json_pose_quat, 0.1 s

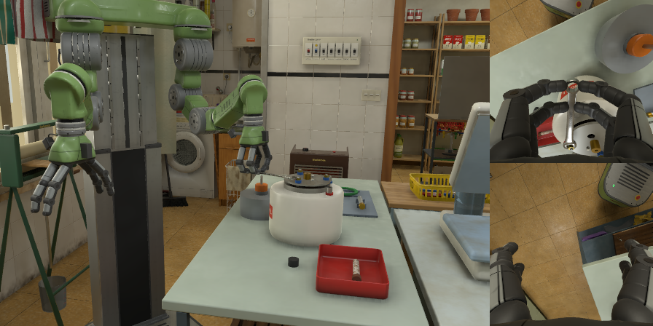R 511 -379 207, 0 -1 -100, -38 92 -1, 126, tips 19 -86 139, 18 86 140, -18 86 139, -18 -86 139. L 465 174 181, 5 2 -100, -30 95 0, 13, tips 18 16 130, 18 -13 130, -18 -11 131, -18 12 130. Base. Camera 1479 -674 503, -76 61 -21, 62 78 1
{"right": {"position": [0.511, -0.379, 0.207], "rotation": [0.001, 0.195, -0.981, 0.004], "gripper": 0.126, "thumb": [0.019, -0.086, 0.139], "index": [0.018, 0.086, 0.140], "middle": [-0.018, 0.086, 0.139], "ring": [-0.018, -0.086, 0.139]}, "left": {"position": [0.465, 0.174, 0.181], "rotation": [0.026, -0.151, 0.988, 0.006], "gripper": 0.013, "thumb": [0.018, 0.016, 0.130], "index": [0.018, -0.013, 0.130], "middle": [-0.018, -0.011, 0.131], "ring": [-0.018, 0.012, 0.130]}, "base": [0.000, 0.000, 0.000]}

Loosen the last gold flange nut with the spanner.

{"right": {"index": [0.018, 0.086, 0.139]}, "left": {"position": [0.473, 0.157, 0.181], "rotation": [0.028, -0.211, 0.977, 0.005], "gripper": 0.000, "thumb": [0.018, 0.004, 0.124], "index": [0.018, 0.006, 0.117], "middle": [-0.018, 0.007, 0.118], "ring": [-0.018, -0.007, 0.118]}}
